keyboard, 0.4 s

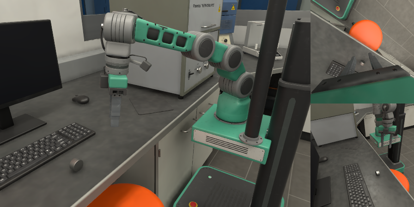R -125 325 618, -12 99 -3, 24 0 -97, 46. Camera 1275, 0 41 91, 100 0 0

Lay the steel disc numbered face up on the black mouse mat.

> a49 f42 k1 q16 j3
